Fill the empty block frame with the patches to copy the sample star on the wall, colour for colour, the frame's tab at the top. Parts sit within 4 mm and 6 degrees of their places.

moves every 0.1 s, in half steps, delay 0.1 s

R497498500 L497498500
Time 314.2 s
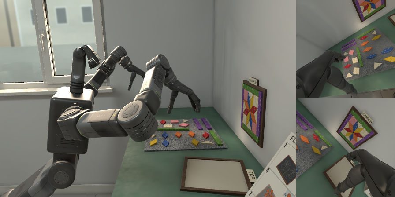C513 R530568489500600500598500518096t515488623i521606624m504606625r487607622l472604602e485553415 L481559582500600500402500482096t515512623i521394624m504394625r487393622l472396602e424537645

R497494500 L497494500
R496482498e500492503 L496484498e510498500
R496468498e495480504 L496470498e513492500
R494456499500500497500e491466505 L494458499500500497500e512482498
R494450499e488456505 L494450499e505470496
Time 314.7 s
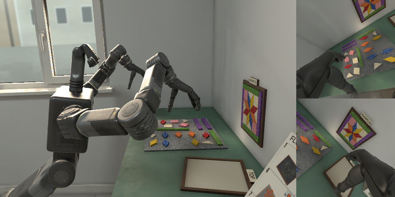C513 R529564488500600500598500518096t515488623i521606624m504606625r487607622l472604602e484550416 L481556582500600500402500482096t515512623i521394624m504394625r487393622l472396602e426536644

R494442499e489450506 L494442499e508464494
R499438498e491448508 L497438500e508460491
R500440500e489448506 L499440498e506460492
R500446500e488448505 L500448500e501458494
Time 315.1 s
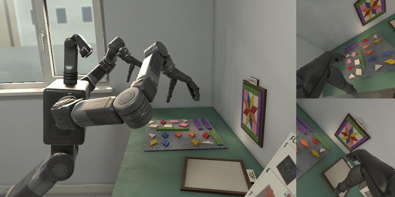C513 R529554488501600500598499518096t515488623i521606624m504606625r487607622l472604602e483542417 L480546582501600500402501482096t515512623i521394624m504394625r487393622l472396602e426530644

R497452500e488450502 L499452498e497460497
R497452500e488450502 L499452498e498458494
R499454498e491454502 L499454498e501462494
R500456500e491456502 L500454500e501464494
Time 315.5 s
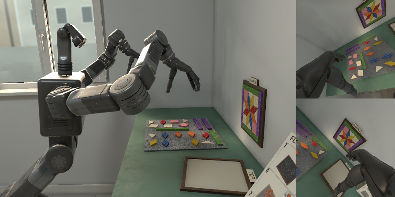C513 R529544489501600500598499518096t515488623i521606624m504606625r487607622l472604602e480532418 L481536582501600500402501482096t515512623i521394624m504394625r487393622l472396602e426522642

R500458500e491460502 L500458500e500466497
R500456500e493456504 L497454500e502464496
R499452498e491452502 L497452500e502462496
R497448500e493448504 L500450500500500500500e502460496
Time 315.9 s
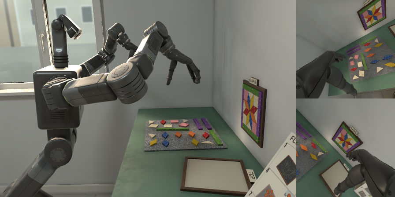C513 R529536489501600500598500518096t515488623i521606624m504606625r487607622l472604602e479524418 L481528582501600500402501482096t515512623i521394624m504394625r487393622l472396602e426515641

R497452500e494450502 L500452500e503460495
R500450500e495450504 L500450500e503460495
R500454500e494454502 L499452498e505462496
R500454500e497454503 L499454498e506464495
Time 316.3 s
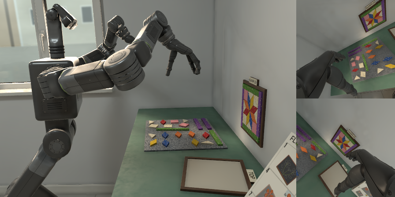C513 R529527489501600500598499518096t515488623i521606624m504606625r487607622l472604602e478514419 L481518582501600500402501482096t515512623i521394624m504394625r487393622l472396602e427507641

R499456498501500502500e496456501 L499456498e509468495
R499462498e497458500 L498462501e507474496
R497474500e497470500 L498474501e509484498
Le510498497
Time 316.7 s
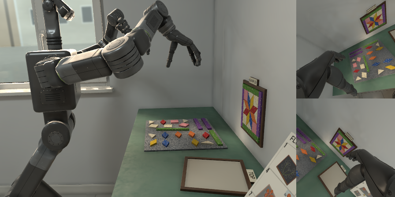C513 R530519489500600500598500518096t515488623i521606624m504606625r487607622l472604602e477505419 L481510582501600500402501482096t515512623i521394624m504394625r487393622l472396602e428501640

L499496498501500502500
hold
hold
hold
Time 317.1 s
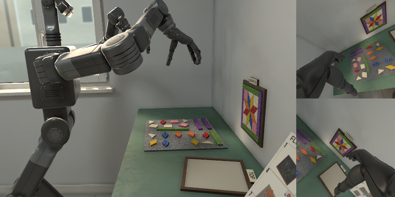C513 R530518489500600500598500518096t515488623i521606624m504606625r487607622l472604602e477503419 L482509582500600500402500482096t515512623i521394624m504394625r487393622l472396602e430501639

hold
B500500501
B501501507
B502502517
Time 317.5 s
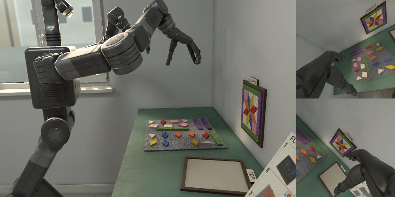C513 R530517489500600500598500518096t515488623i521606624m504606625r487607622l472604602e477503419 L481509582500600500402500482096t515512623i521394624m504394625r487393622l472396602e430501639

B503504528
L497498503 B505505537
B506506546
B507507554
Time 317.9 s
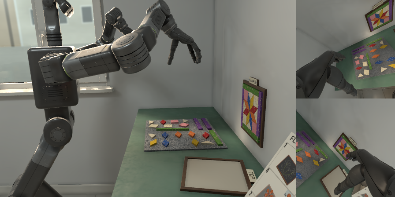C513 R532517500500600501597500525096t515488623i521606624m504606625r487607622l472604602e485503427 L477509589500600501403500475096t515512623i521394624m504394625r487393622l472396602e422501643

B507509562
R497496500 B508510569
B509510574
L496498501499500498500 B510511579
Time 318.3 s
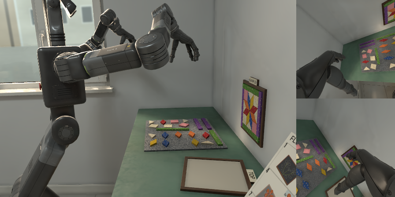C513 R535517528500600500591500542096t515488623i521606624m504606625r487607622l472604602e501503448 L466509607500600500409500458096t515512623i521394624m504394625r487393622l472396602e401501650

B510512581
B510512583
B510511583
B510512584
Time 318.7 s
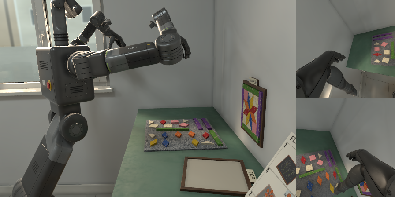C513 R531517567500600500579500562096t515488623i521606624m504606625r487607622l472604602e517503480 L445509627500600500421500438096t515512623i521394624m504394625r487393622l472396602e372501653

L497496497 B509512580
B509511577
B509510573
B508509567
